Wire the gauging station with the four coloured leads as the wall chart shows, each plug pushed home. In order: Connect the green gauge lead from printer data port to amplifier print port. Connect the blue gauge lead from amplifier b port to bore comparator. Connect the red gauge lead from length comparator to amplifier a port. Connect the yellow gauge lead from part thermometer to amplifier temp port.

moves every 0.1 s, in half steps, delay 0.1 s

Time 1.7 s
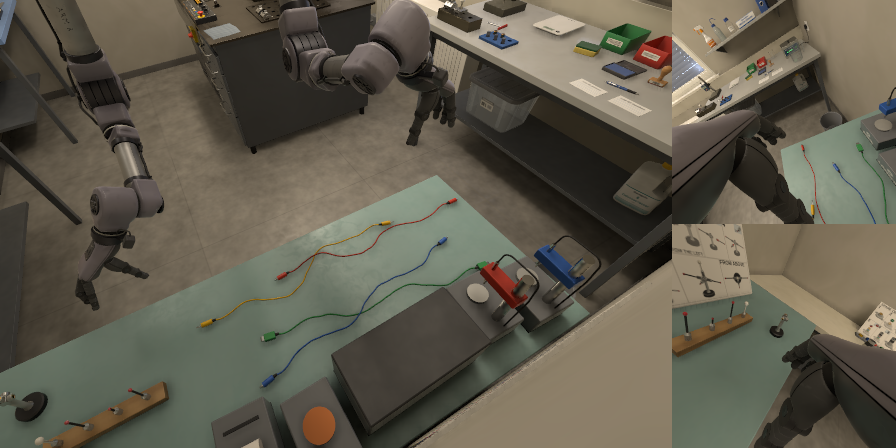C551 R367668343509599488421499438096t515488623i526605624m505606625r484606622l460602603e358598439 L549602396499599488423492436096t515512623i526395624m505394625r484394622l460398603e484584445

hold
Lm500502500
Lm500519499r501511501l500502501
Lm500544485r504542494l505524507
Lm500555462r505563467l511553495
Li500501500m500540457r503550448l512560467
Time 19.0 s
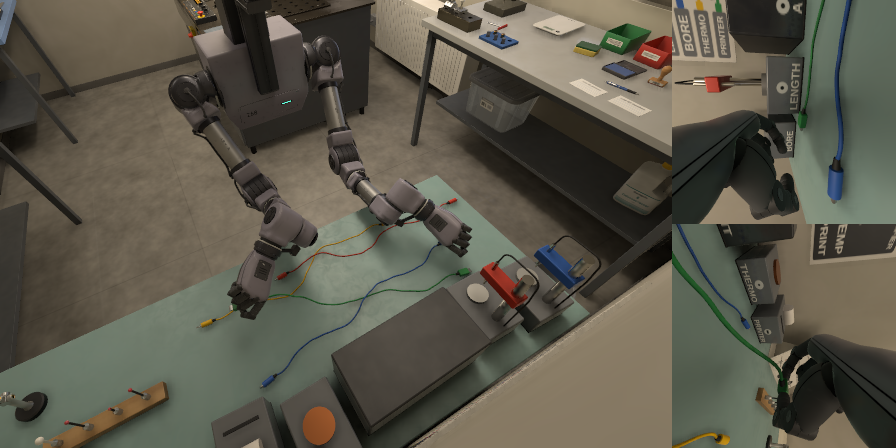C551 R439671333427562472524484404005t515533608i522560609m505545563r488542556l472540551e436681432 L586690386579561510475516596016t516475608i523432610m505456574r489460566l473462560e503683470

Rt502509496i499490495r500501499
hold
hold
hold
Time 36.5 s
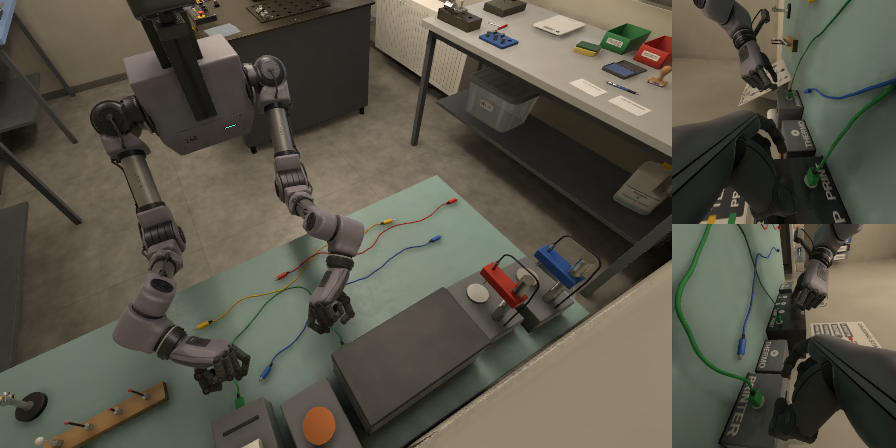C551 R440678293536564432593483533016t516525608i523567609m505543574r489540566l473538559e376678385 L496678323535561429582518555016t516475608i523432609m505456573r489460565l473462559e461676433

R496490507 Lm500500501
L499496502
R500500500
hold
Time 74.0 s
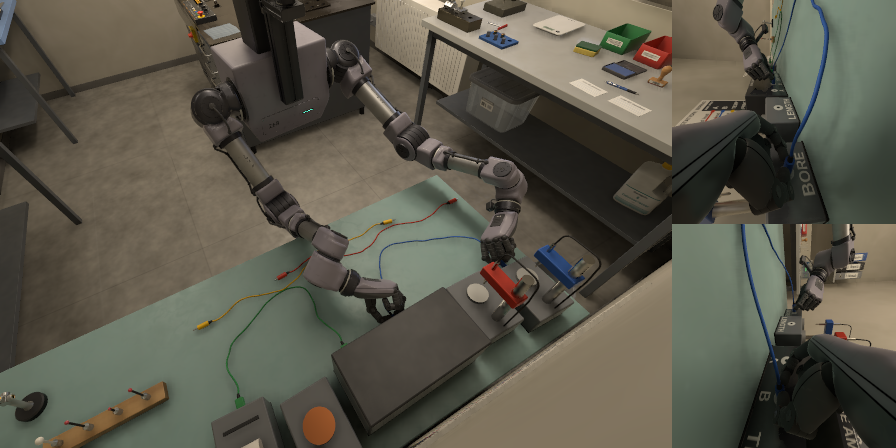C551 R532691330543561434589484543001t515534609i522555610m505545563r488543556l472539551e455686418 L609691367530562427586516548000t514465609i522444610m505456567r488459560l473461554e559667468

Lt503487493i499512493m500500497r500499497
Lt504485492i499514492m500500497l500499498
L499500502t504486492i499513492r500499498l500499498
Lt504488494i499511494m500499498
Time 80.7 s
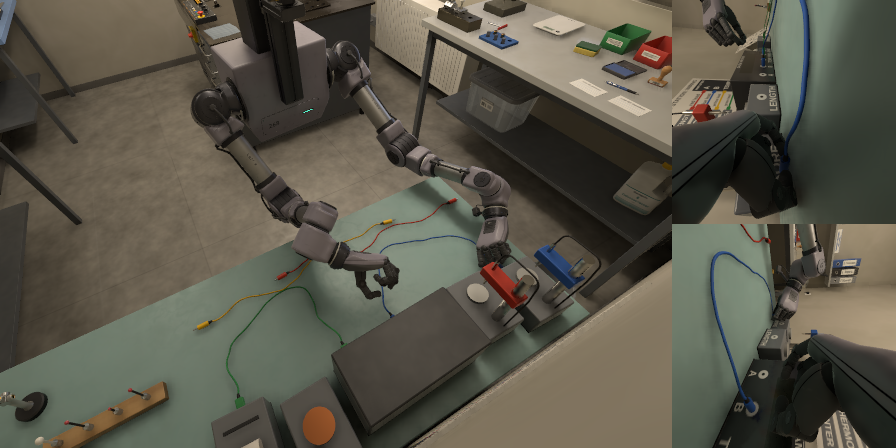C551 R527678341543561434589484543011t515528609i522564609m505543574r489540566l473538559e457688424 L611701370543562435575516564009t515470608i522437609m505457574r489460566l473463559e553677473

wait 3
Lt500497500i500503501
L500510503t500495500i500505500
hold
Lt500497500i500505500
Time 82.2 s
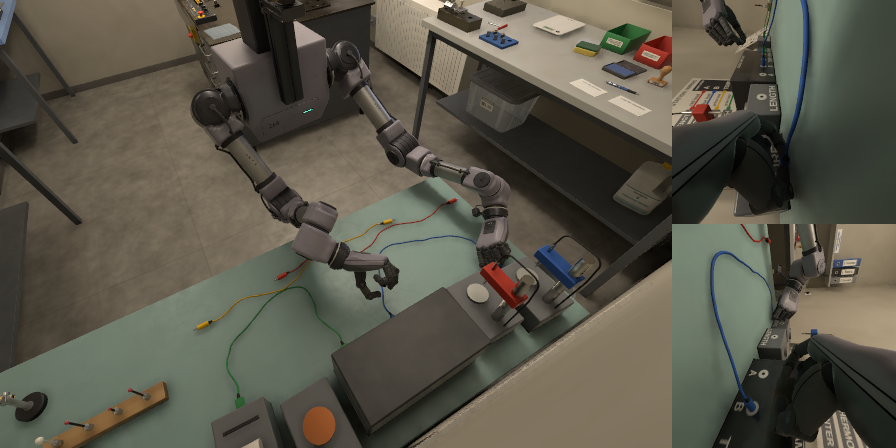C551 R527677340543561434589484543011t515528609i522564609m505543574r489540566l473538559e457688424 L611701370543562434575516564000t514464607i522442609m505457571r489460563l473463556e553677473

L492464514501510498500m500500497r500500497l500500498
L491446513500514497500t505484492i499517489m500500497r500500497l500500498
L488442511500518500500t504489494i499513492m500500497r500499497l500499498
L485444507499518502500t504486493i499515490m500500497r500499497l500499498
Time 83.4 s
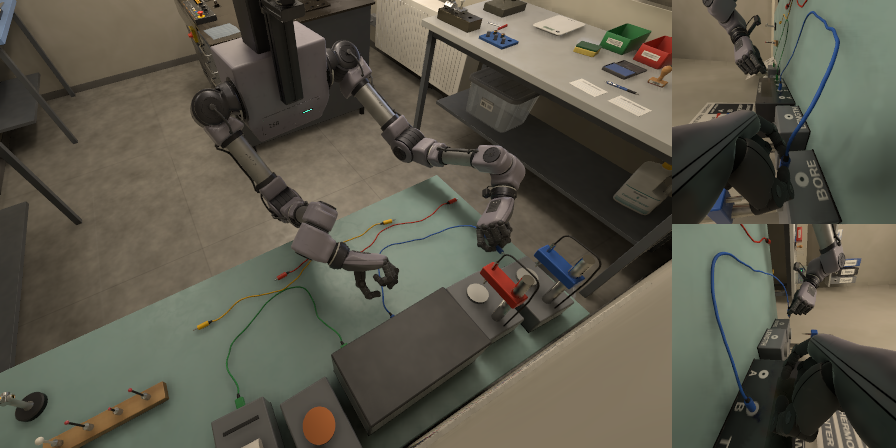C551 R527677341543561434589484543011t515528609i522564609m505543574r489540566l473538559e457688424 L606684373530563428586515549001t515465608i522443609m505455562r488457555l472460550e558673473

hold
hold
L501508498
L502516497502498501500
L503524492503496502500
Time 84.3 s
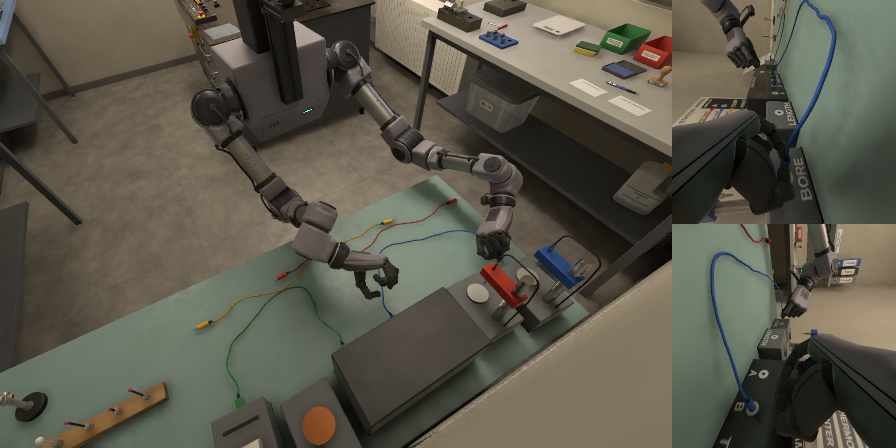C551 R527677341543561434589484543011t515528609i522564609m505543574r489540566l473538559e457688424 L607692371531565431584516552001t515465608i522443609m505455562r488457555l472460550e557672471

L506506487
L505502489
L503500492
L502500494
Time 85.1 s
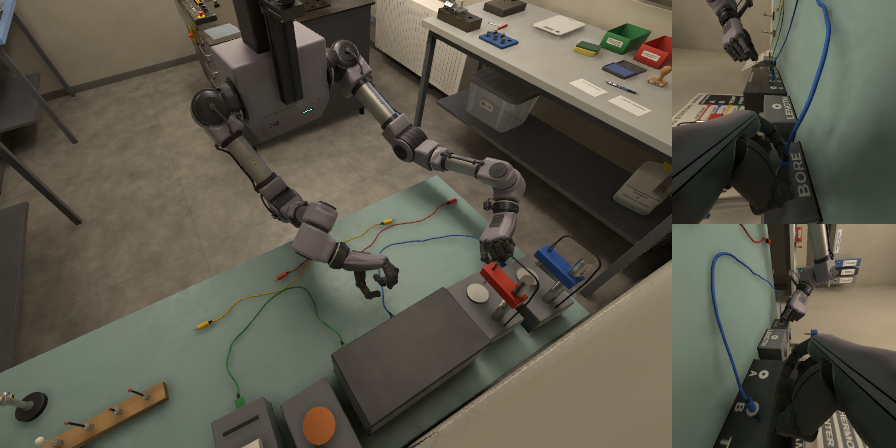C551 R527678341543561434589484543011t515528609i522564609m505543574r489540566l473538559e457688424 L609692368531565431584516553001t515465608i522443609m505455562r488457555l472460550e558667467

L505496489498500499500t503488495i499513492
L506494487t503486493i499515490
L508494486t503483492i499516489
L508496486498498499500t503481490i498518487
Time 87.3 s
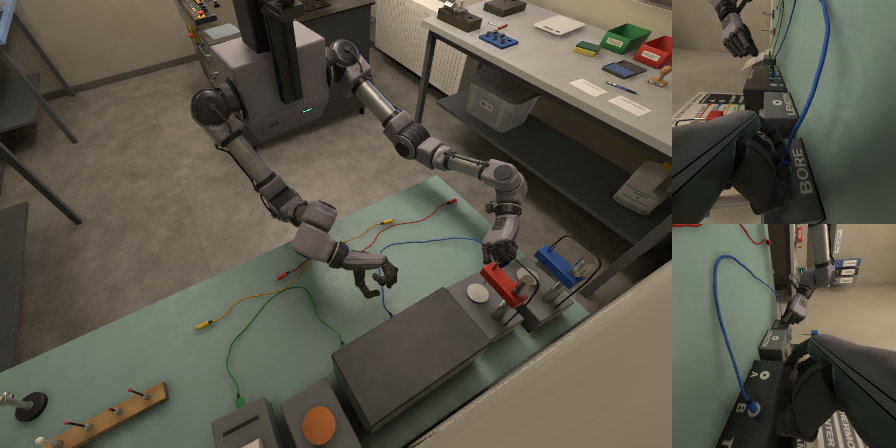C551 R526678341543562434589484543011t515528609i522564609m505543574r489540566l473538559e457688424 L610692365532564430584515552001t516465608i522443609m505455562r488457555l472460550e559663464

L501500498500500500500t500501500i500501500
L501500498i500499500
Lt500501500
Lt500501500i500499500
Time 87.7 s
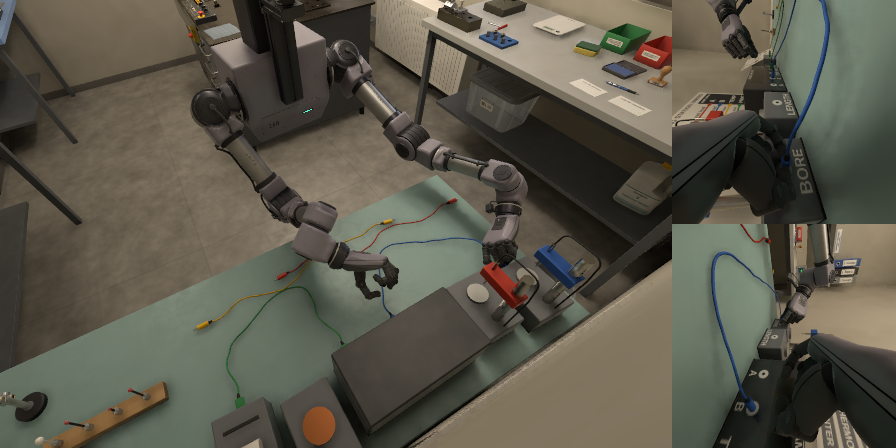C551 R527677341543561434589484543011t515528609i522564609m505543574r489540566l473538559e457688424 L610692365532564430584515552003t516467608i522442609m505455562r488457555l472460550e558664465

L499500502t500501500i500499500
L497492505t500505500i500495500
L496484509
L492474519t500503500m500501503r500501503l500501503
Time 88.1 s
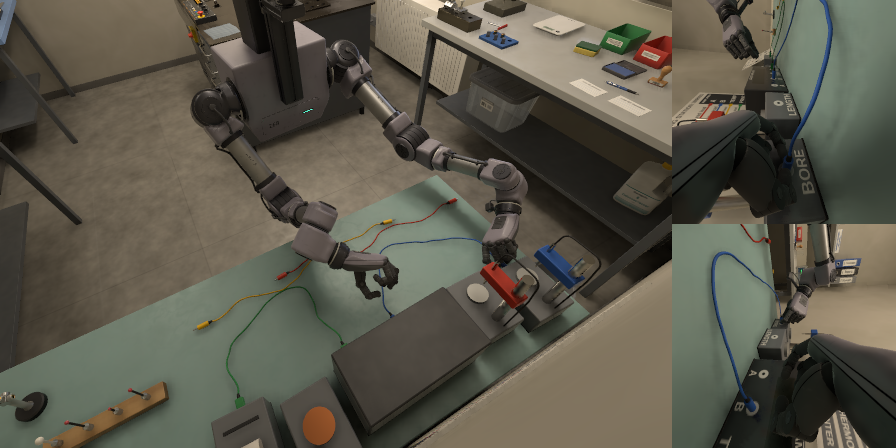C551 R527677341543561434589484543011t515528609i522564609m505543574r489540566l473538559e457688424 L609690366532564430584515552009t516470608i522438609m505455562r488457555l472460550e558666466

L485466529i500498501m500502507r500503506l501502505
L478462538t500500501m500502507r500503506l501503506
L476462544m500500507r500502506l500501505
L477468543m500500505r500500505l500500504
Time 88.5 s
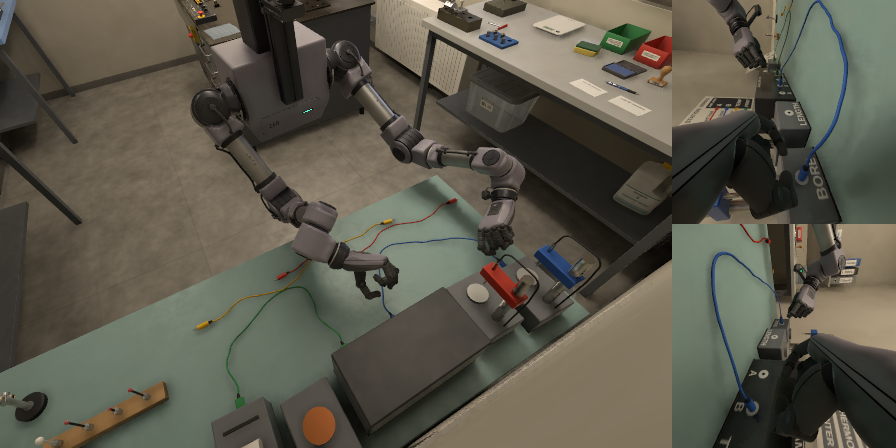C551 R527678341543561434589484543011t515528609i522564609m505543574r489540566l473538559e457688424 L605682374532564430584515553010t516471608i522436610m505457570r489460562l473463557e557674473

L478472538
L485482529m500500502r500500502
L492488519
L496494509
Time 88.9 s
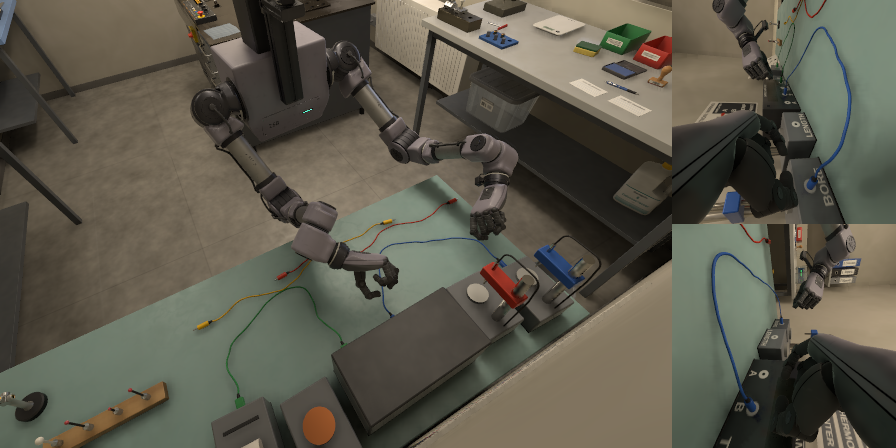C551 R527678341543561434589484543011t515528609i522564609m505543574r489540566l473538559e457688424 L601678381532564430584515553010t516471609i522436610m505457574r489460566l473462559e557679479

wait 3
L500500500
hold
hold
B497500500
B487501500
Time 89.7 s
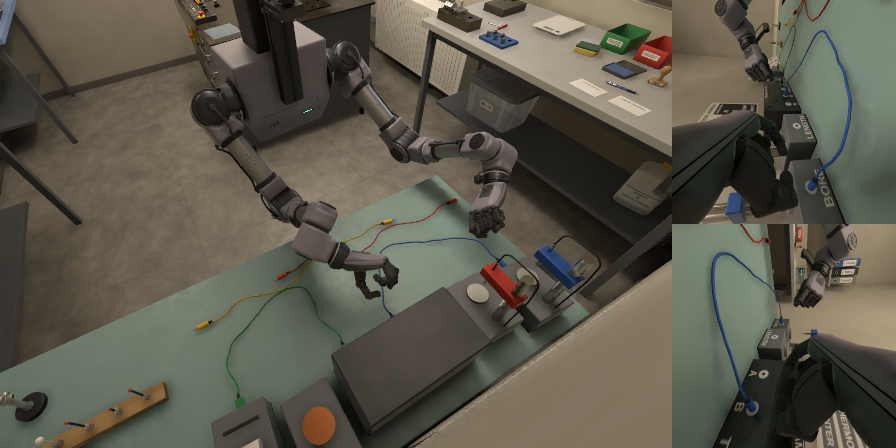C551 R527677341543561434589484543011t515528609i522564609m505543574r489540566l473538559e457688424 L601678381532564430584515552010t516471609i522436610m505457574r489460566l473462559e556679480

B474502500
B461503500
B451504500
B444505500
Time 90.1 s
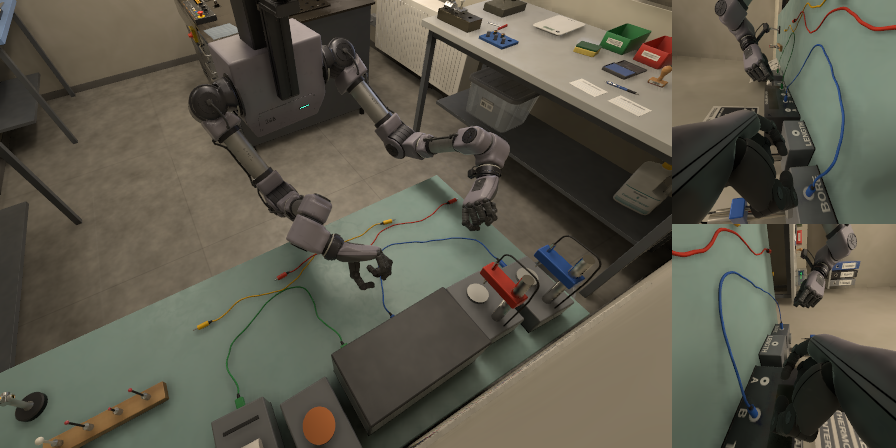C551 R521677352543561434589484543011t515528609i522564609m505543574r489540566l473538559e449688438 L595678392532564430584515552010t516471609i522436610m505457574r489460566l473462559e549679493

B441506500
B438506501
B441505501
B446505500
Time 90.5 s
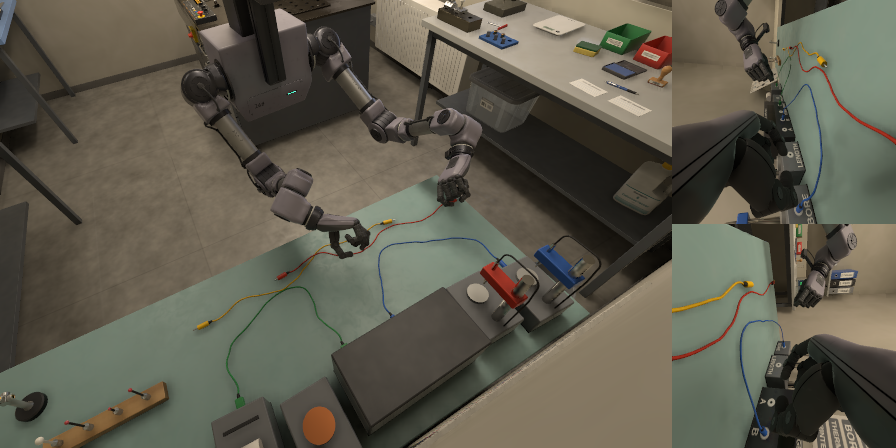C551 R508678376543561434589484543011t515528609i522564609m505543574r489540566l473538559e437688461 L583678416532564430584515553010t516471609i522436610m505457574r489460566l473462559e536679517

B454504500
B464503500
B476502500
B489501500
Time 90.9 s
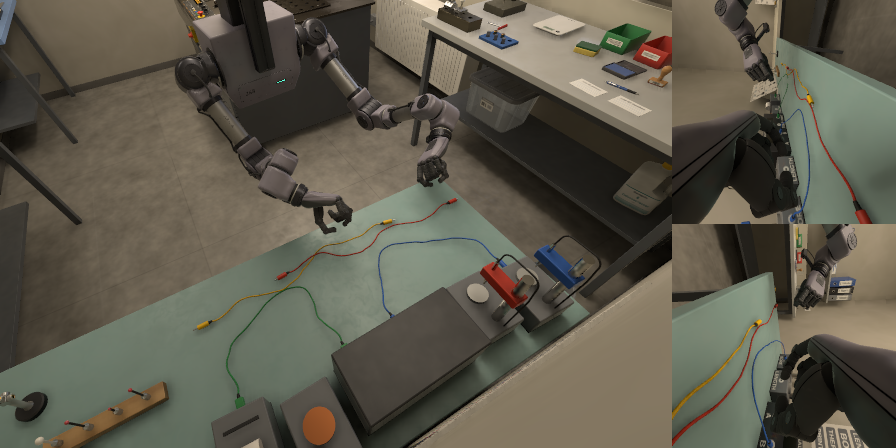C551 R499678393543561434589484543011t515528609i522564609m505543574r489540566l473538559e429688476 L573678433532564430584515553010t516471609i522436610m505457574r489460566l473462559e528679532

hold
hold
R489498488500508500500 L505500496500492500500 B499500500
R471504482500516500500 L504504501500484500500
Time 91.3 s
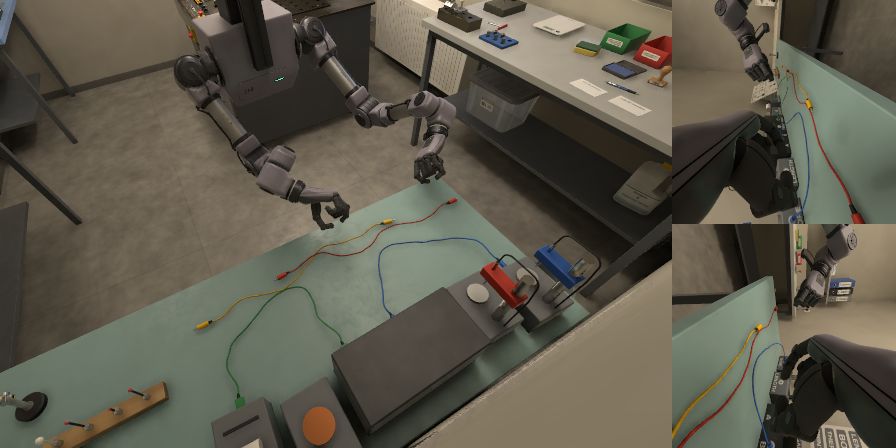C551 R499677393543561434589484543011t515528609i522564609m505543574r489540566l473538559e428688476 L573677433533564430583515553010t516471609i522436610m505457574r489460566l473462559e528679532

R450506470500528500500 L507506500500470500500
R436506455500540500500 L515504496500458497500
R433504446500548500500 L520502492500450497500
R429508445499556502500 L522506493500446497500
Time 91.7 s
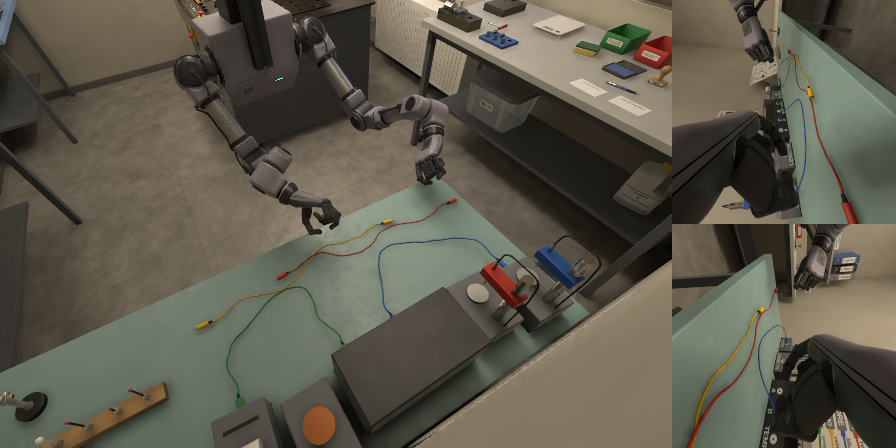C551 R486678385526561426597484520011t515528609i522564609m505543574r489540566l473538559e424691478 L577679434549564441568515572010t516471609i522436610m505457574r489460566l473462559e520684530

R431512452499556502500 L522510493500444497500
R438512456499556502500 L522512493500442497500
R447512458499556502500 L523512492500442497500
R453514462499556502500 L523514492501442496500
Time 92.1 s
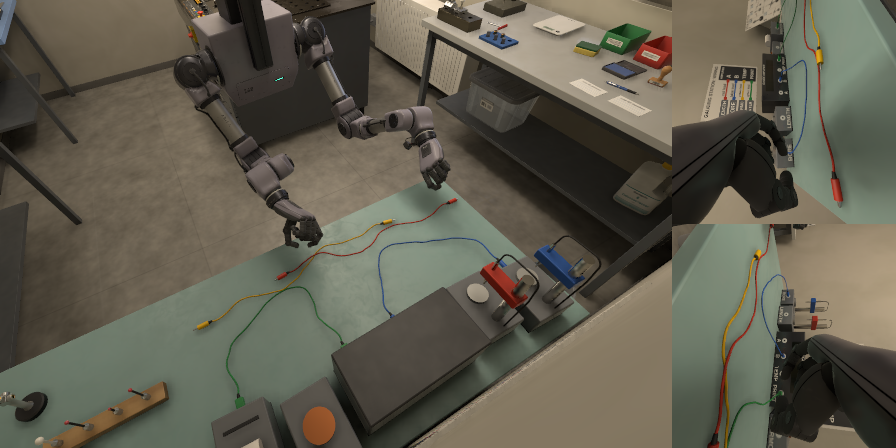C551 R471681374494562422597484480011t515528609i522564609m505543574r489540566l473538559e425691479 L582681434569564465533515593010t516471609i522436610m505457574r489460566l473462559e507686523

R460516470499558502500 L525514493501440496500
R467516474497556500500 L522516493501442496500
R475518480497554500500 L520518492499444494500
R480522483499556502500 L521520490499444494500
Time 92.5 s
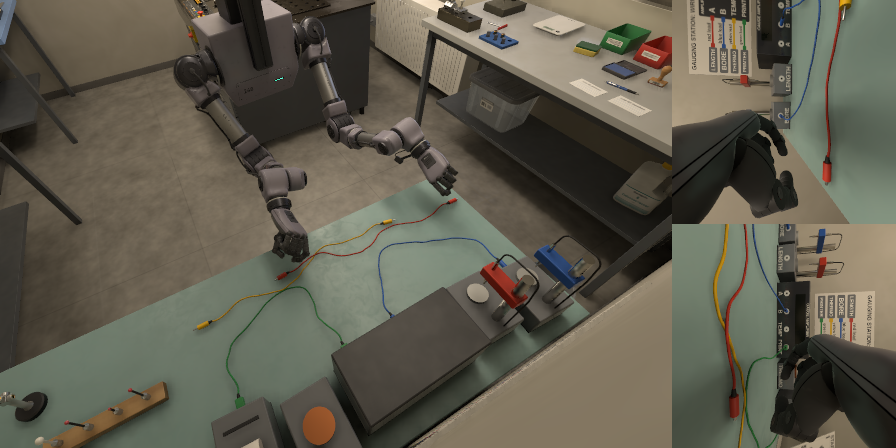C551 R461684368463562431580484443011t515528609i522564609m505543574r489540566l473538559e427689478 L588685434578563497492515599010t516471609i522436610m505457574r489460566l473462559e500682514

R486522488499552502500 L520520492501446496500
R492520490499548502500 L520518492501452496500
R498514496499536502500 L515514493500466497500
R498510499500524500500 L510510497500476497500
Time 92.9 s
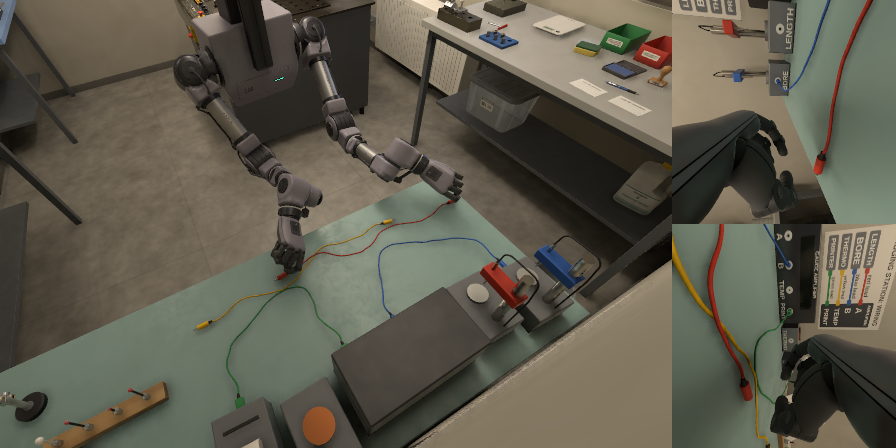C551 R457689366439561449554484417011t515528609i522564609m505543574r489540566l473538559e431684473 L592689433575561526457515589010t516471609i522436610m505457574r489460566l473462559e503674507

hold
R500502500500502500500 L502502501500496500500
hold
hold
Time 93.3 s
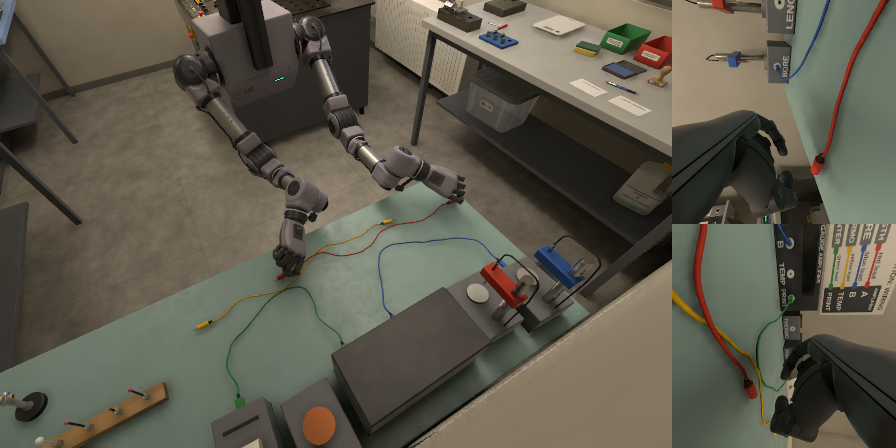C551 R457690366436561453548484414011t515528609i522564609m505543574r489540566l473538559e432683472 L593690433573560532450516585010t516471609i522436610m505457574r489460566l473462559e504671506

R500500500 L500500500
hold
hold
R499508502 L500506500t500499499i500501499
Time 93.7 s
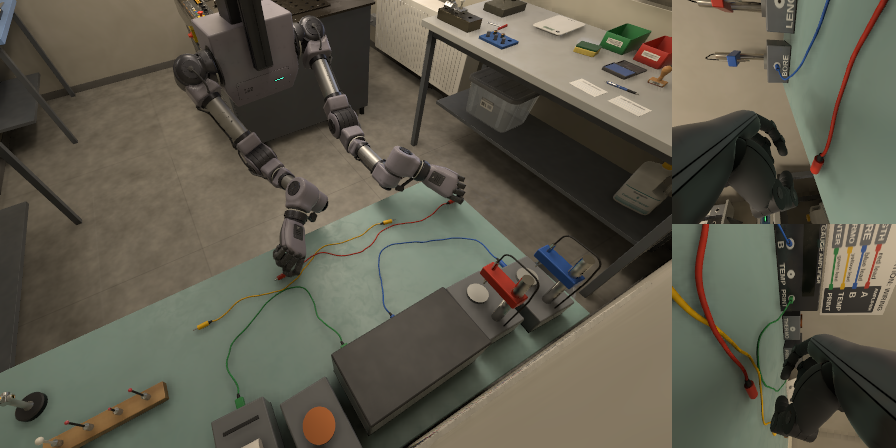C551 R457690366436561453548484414011t515528609i522564609m505543574r489540566l473538559e431683472 L593690433573560532450516585010t516471609i522436610m505457574r489460566l473462559e504671506

R499516502 L500516500t500495498i500505498m500500499r500500499l500500499
R496526502 L500528500t500499500i500501500m500499500r500499500l500500501
R496534502 L500536500t500496499i500504499m500500498r500500499l500500499
R499538502 L500538500t500501501i500499501m500500501r500500501l500500501
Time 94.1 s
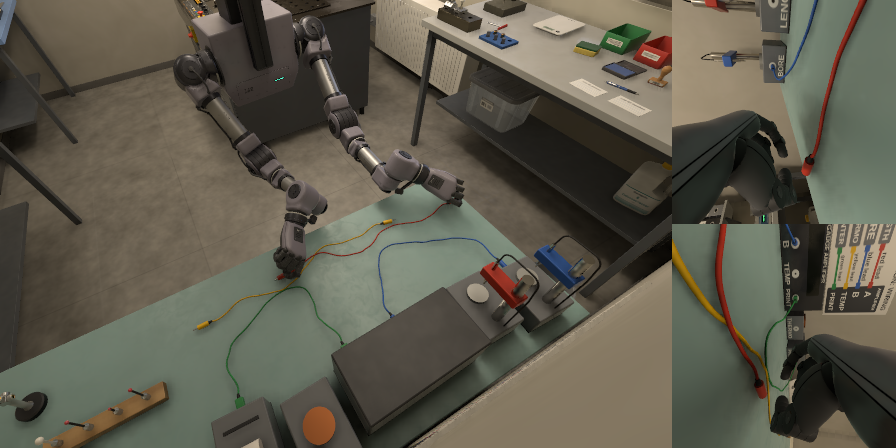C551 R456695367436561453548484414011t515528609i522564609m505543574r489540566l473538559e430685473 L593695433573560532450516585006t516468608i522439609m505456574r489460566l473462559e504672506

R500538500 L500536500m500500501
R500530500 L500528500
R500520500 L500520500
R500508500 L500510500
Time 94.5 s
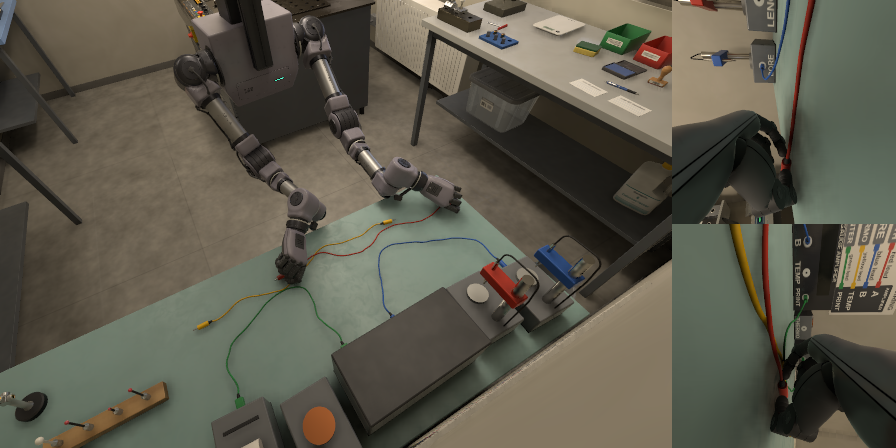C551 R456701367436561453548484414011t515528609i522564609m505543574r489540566l473538559e429686474 L593701433573560532450516585007t516469608i522438609m505456574r489460566l473462560e504672507

R500508503501500498500 L499508502
R500508503i500502501 Li500498501
hold
Rt501501500
Li500497502
Rt502501500i500503502
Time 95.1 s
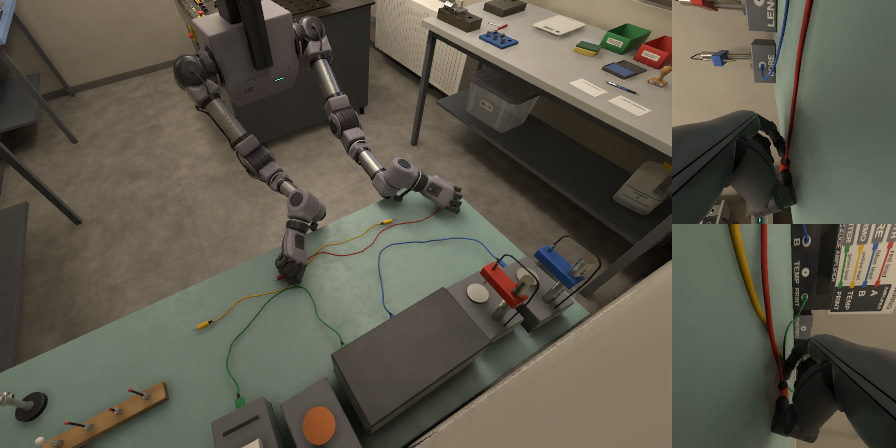C551 R456701366436561453548484414010t515528608i522563609m505543574r489540566l473538559e429686474 L593701433573560532450517585007t515469608i522439609m505456574r489460566l473462560e504672507

hold
Rt501502500i500500502 Lt500498500i500500501
Rt501505500i500496501 Lt500495500i500504501
R500510503 L499510502
R498510503t500504500i499495500 L498508503t500496500i500504501
Ri500495500 Lt501498498i500502499r500500499
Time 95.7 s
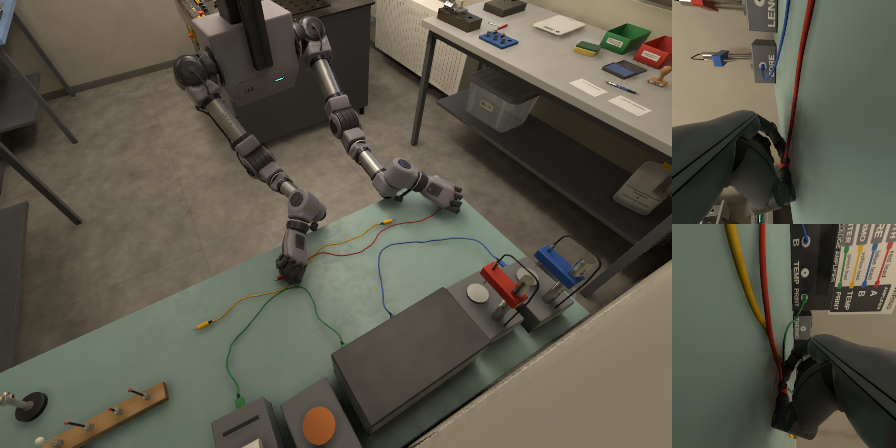C551 R457701366436561453548483414004t516533609i522560609m505543574r489540566l473538559e429686474 L593701432573560531450517585002t515466609i522442609m505456574r489460566l473462560e505672507

Rt500502500 Lt502489494i499510494m500500497r500500497l500500498
Rt500500499i500497500 L497510508t503482489i499517488
Rt501507496i499492496m500500499r500500499l500500499 Lt503480488i498519487m500500497r500500497l500500497
Rt502516491i499484490m500500497r500500497l500500497 Lt504480489i498520487m500500497r500500497
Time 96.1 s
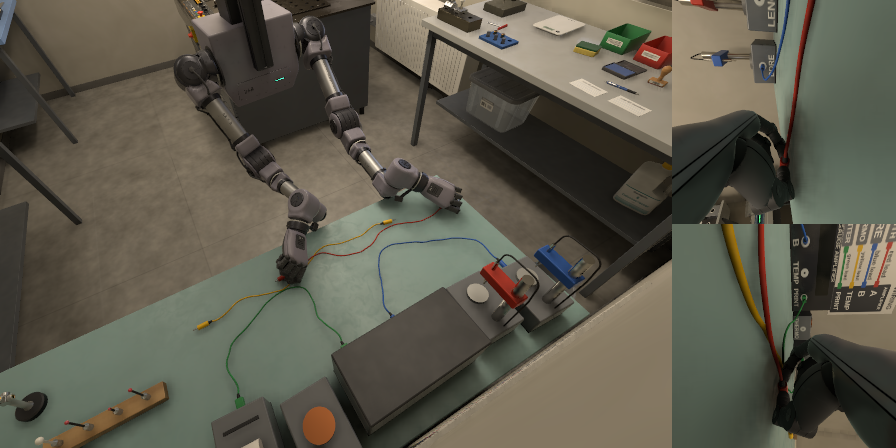C551 R457701366437561453548483414002t515534608i522559610m505543574r489540566l473538559e429686474 L593701432573560531450517585000t514464607i522442609m505456572r489460564l473462558e505672507

Rt503522488i498479486 Lm500500497r500500497l500500498
R497508508m500500497r500500497l500500497 L495508507m500500497r500500497l500500498
R497498508m500500497r500500497l500500498 L497496508m500500497r500499497l500500498
R495482507i498479485m500500497l500500498 L497480508
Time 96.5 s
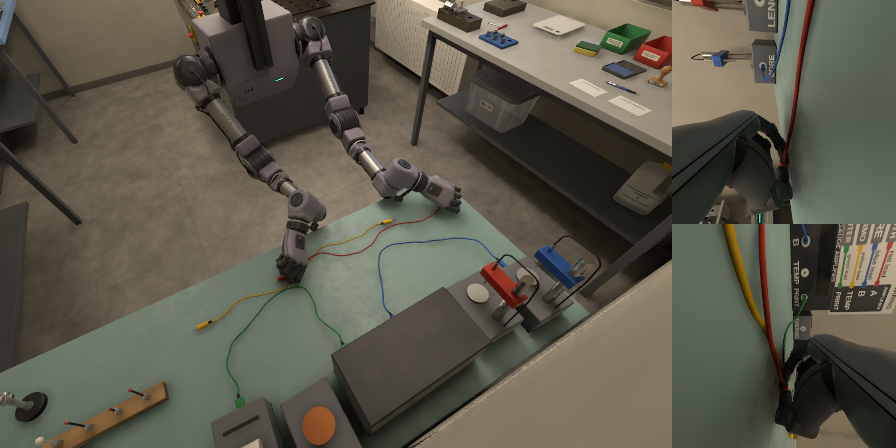C551 R457701366436562453548484414000t512537607i522558610m505543570r489540561l473538555e429686474 L593700433573560532450516585000t513464607i522442610m505456568r489459559l473462555e504673507

R498454503t506521488i498478485m500500497r500500497l500500498 L499454502t506482490i499519487m500500497r500499497l500499498
R502430497t506517491i498482488m500500497l500501498 L501432496t505486493i499515490m500500497l500499498
R503420495t506512494i499486491m500500497r500501497l500501498 L502420497t504491496i499511493m500500497r500499497l500499498
R500418500t505509496i499489493m500500497r500501497l500501498 L500418500t504492496i499510494m500499497l500499498
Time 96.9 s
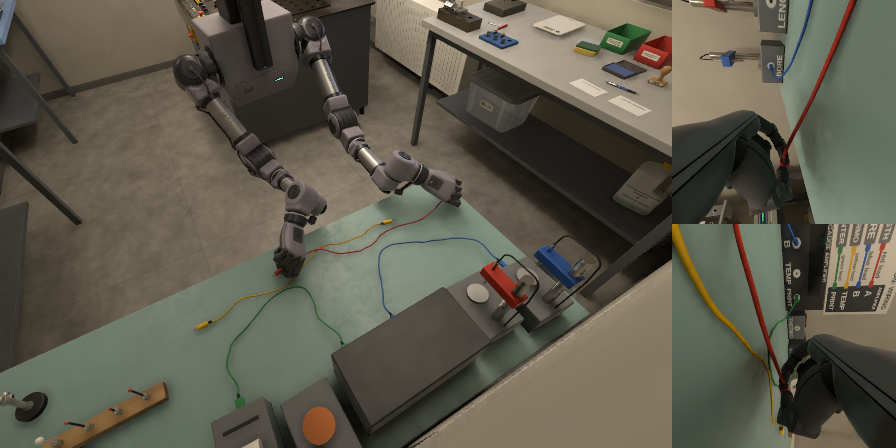C551 R456690367436561453548484414000t512537608i522557611m505543567r489540559l473538553e432683473 L593690433573560532450516585000t514464608i522442610m505456564r488458556l473461553e504671506

R499420502m500500497l500501498 L499420502r500498499
R500428500m500501498r500501499 L498428499r500499500l500499499
R500448500 L500446497
R500464500 L500464500
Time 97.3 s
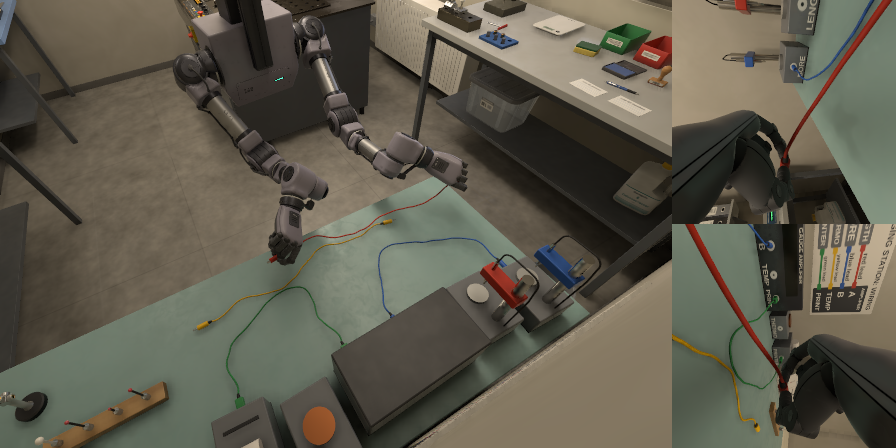C551 R456673367437562453548484414000t513536608i522557610m505544563r488542556l472539551e435678470 L593673433573560532450516585001t515465608i522443610m505455562r488457555l472460551e504667503

R500482500 L500484503
hold
hold
hold
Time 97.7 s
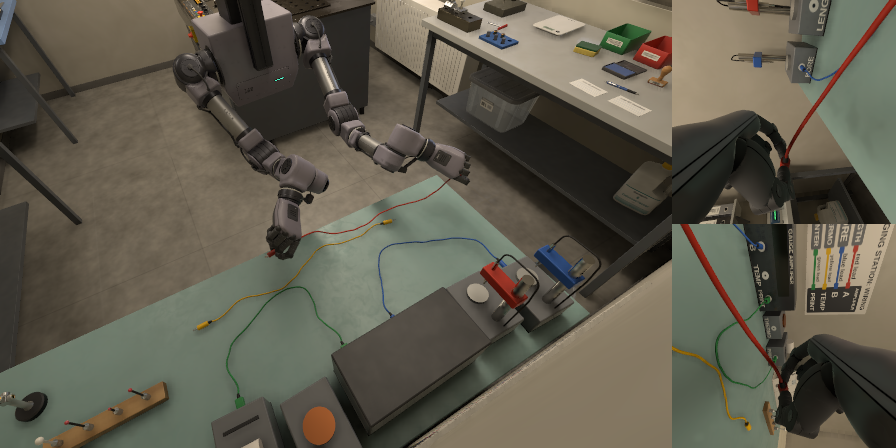C551 R456670367436561453548484414000t513536608i522557610m505544563r488542556l472539551e436677469 L593670433573560532450516585001t515465608i522443610m505455562r488457555l472460551e504666502

hold
hold
hold
hold
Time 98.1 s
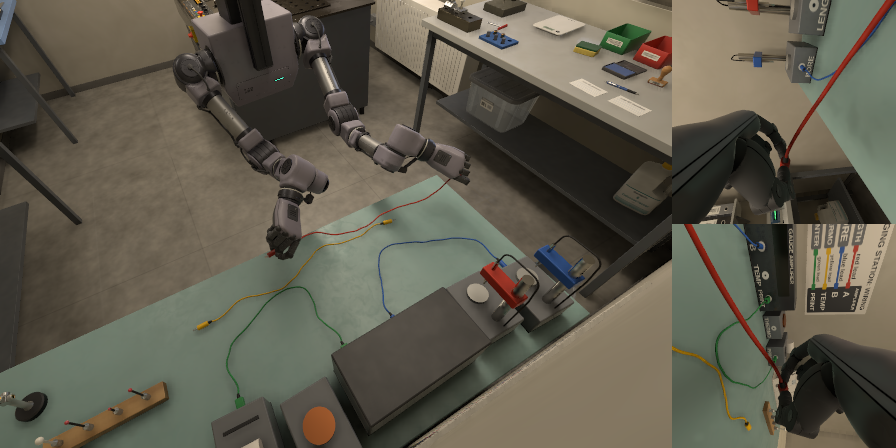C551 R456670367436561453548484414000t513536608i522557610m505544563r488542556l472539551e436677469 L593670433573560532450516585001t515465608i522443610m505455562r488457555l472460551e504666502

hold
hold
hold
hold
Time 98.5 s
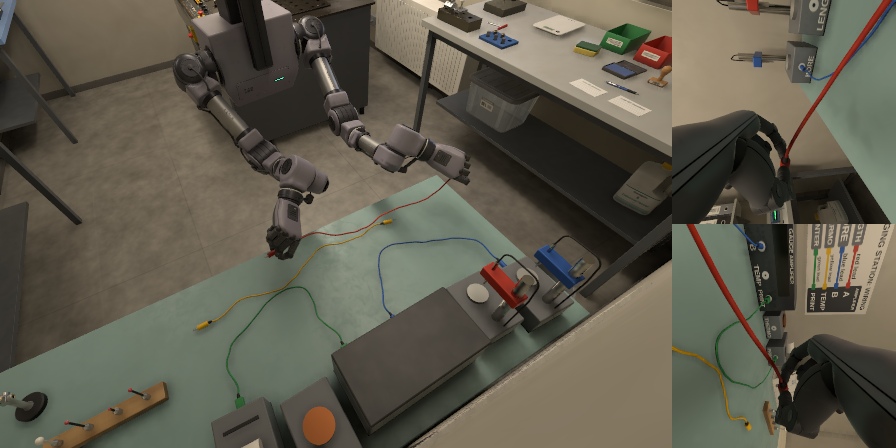C551 R456670367436561453548484414000t513536608i522557610m505544563r488542556l472539551e436677469 L593670433573560532450516585001t515465608i522443610m505455562r488457555l472460551e504666502

B502500500
B510499502
Rt502510495m500501499r500501500l500501500 B523498504
R503496495 B537496506
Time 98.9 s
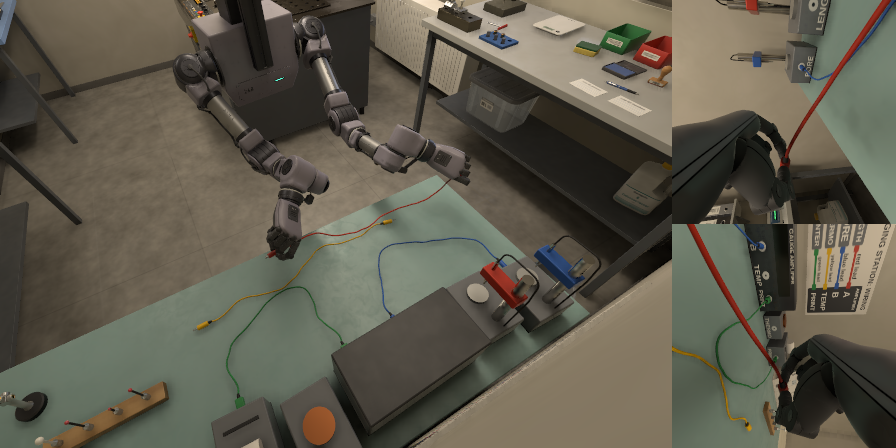C551 R458671365436561453548484414000t513536608i522557610m505544563r488542556l472539551e438677466 L594671432573560532449516585001t515465608i522443610m505455562r488457555l472460551e506666499

B549495508
B555494509
B559494510
B559494510
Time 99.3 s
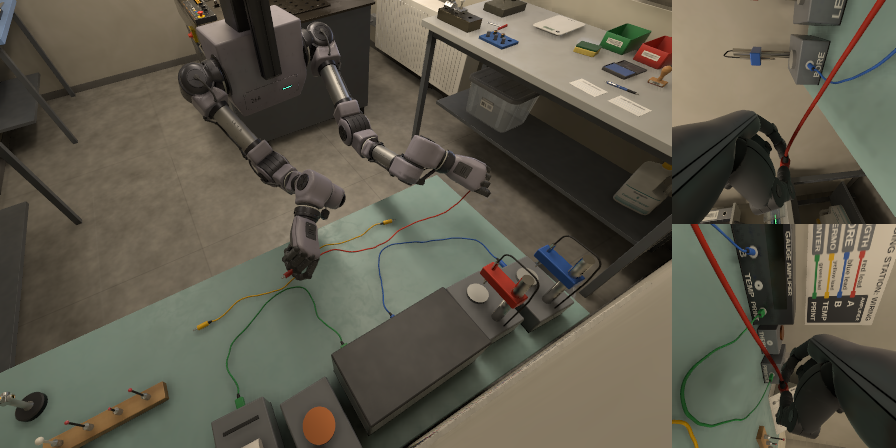C551 R475670343438561451551484415000t512536608i522557610m505545562r488543556l472540551e452677446 L610670414572560534447516583001t515465608i522443610m505455562r488457555l472460551e519666480

B554495510
B547495508
B535496506
B522498504
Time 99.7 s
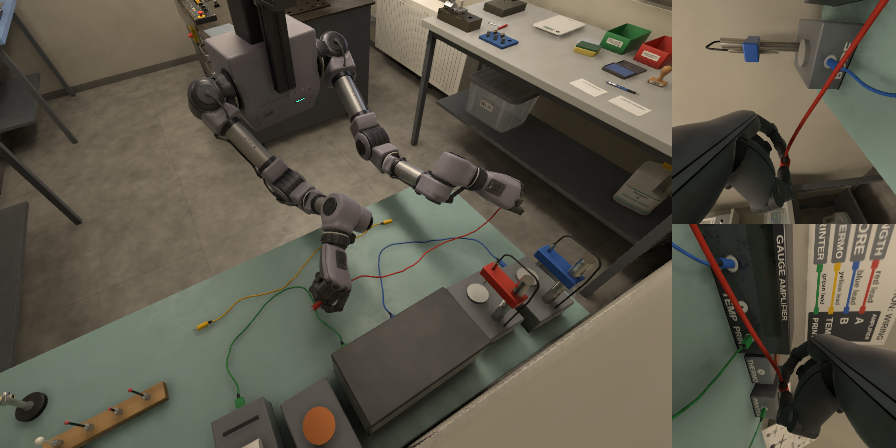C551 R490670327439561450552484416000t512536608i522557610m505545562r488543556l472540551e464677428 L622670401571560536445516582001t515465608i522443610m505455562r488457555l472460551e530666464

hold
hold
L496504505
hold
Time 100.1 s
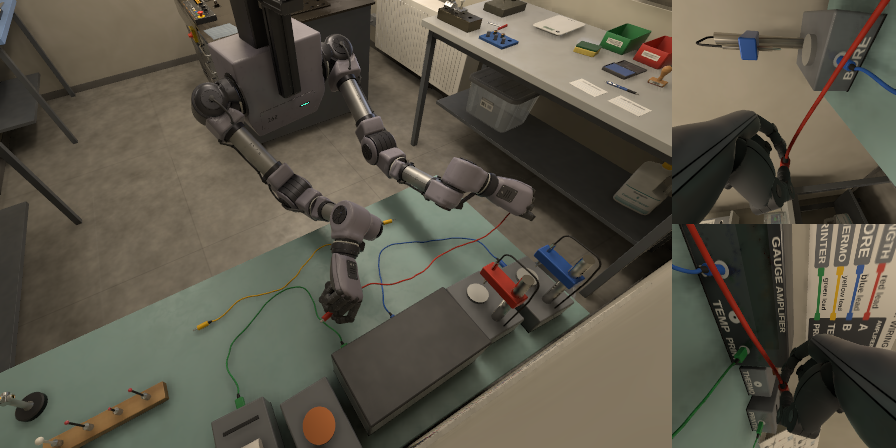C551 R492670325439561450553484417000t512536608i522557610m505545562r488543556l472540551e465677426 L624670400571560537445516582001t515465608i522443610m505455562r488457555l472460551e531666463

hold
hold
Lt503492497i499510493m500500501
hold
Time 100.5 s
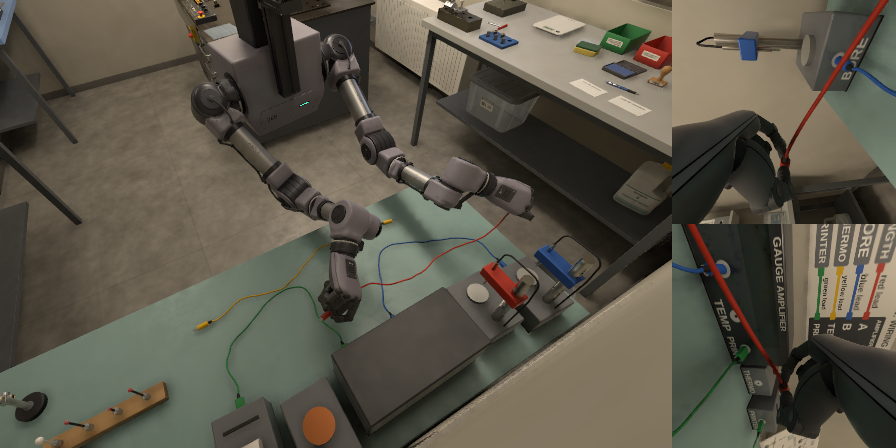C551 R492670325439561450553484417000t512536608i522557610m505545562r488543556l472540551e465677426 L624670399571560536445516582001t515465608i522443609m505455562r488457555l472460551e531666463

hold
hold
hold
R501500498500494500500 L491502495500508500500
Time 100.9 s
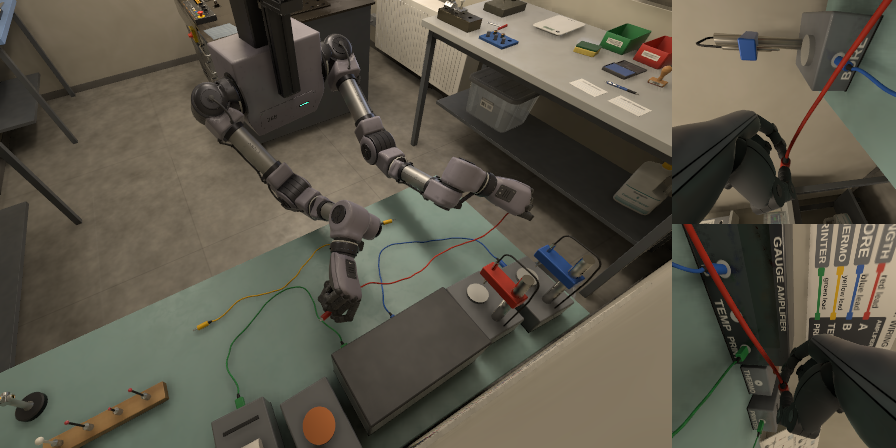C551 R492670325439561450553484417000t512536608i522557610m505545562r488543556l472540551e465677426 L624670399571560536445516582001t516465608i522443609m505455563r488457555l472460551e531666463

R502502497500484500500 L482502488500518500500
R505504497500474500500i499490494 L466502481500530500500
R511504499500464500500 L454504474500538500500
R517506501500458500500t503512494i499488493 L449508467500546500500t502490495i499511493
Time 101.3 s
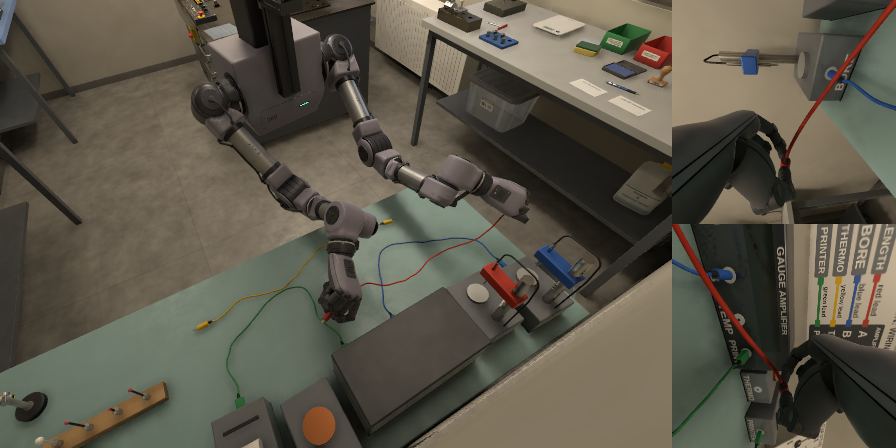C551 R493671324447561441565484425000t512536608i522557610m505545562r488543556l472540551e463681428 L619671396576560524459516590001t516465608i522443609m505455563r488457555l472460551e526672465

R523506503500456500500t504514492i499486491 L448510466500550500500t502487494i499513492
R531508506500454500500t505516491i499484489 L446508465500552500500t503485493i499515490
R535510510498452499500t505518489i498482487 L443510462500552500500t504483491i499516488
R540514514501452498500t506520488i499480486 L443512465500552503500t504481489i499518486
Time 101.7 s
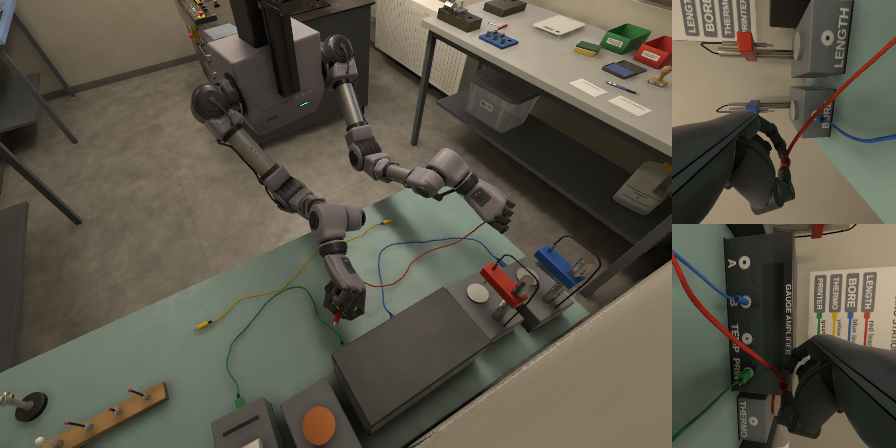C551 R500672325469561427586485451000t511537608i522557610m505545562r488543556l472540551e460685431 L607672387580560494495516599001t515465608i522443609m505455563r488457555l472460551e520678467

R546514519501454498500t506521488i498479485 L443514465500554503500t504479488i498520485
R554516522500454500500 L445514464499554502500
R560518527500454500500 L446518465499552502500t505479488
R566518529501452498500 L446520465502552501500
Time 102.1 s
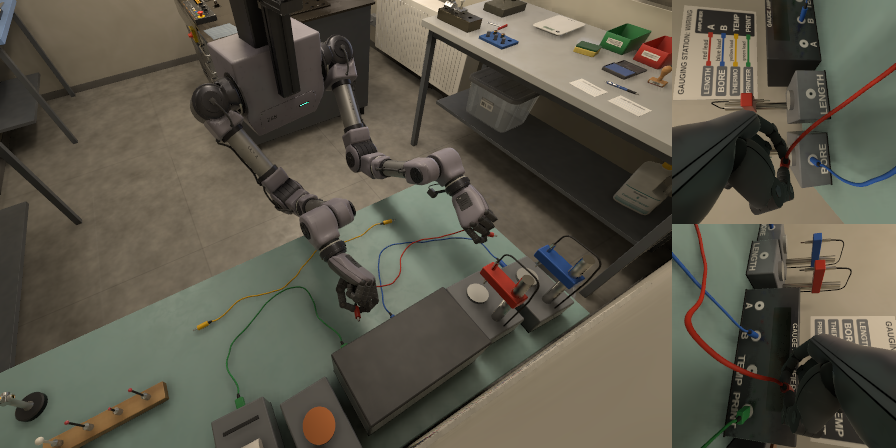C551 R512675329496561421597485484000t507539606i522555610m505545562r488543556l472540551e458686431 L594675378572560464533516593001t514465608i522443609m505455563r488457555l472460551e519680470

R571520533503452500500 L446520465502554501500
R577522538503452500500 L446520462500554503500
R582522542501452498500t512518489 L447522463500554503500
R580522541501456498500 L452522470500548503500
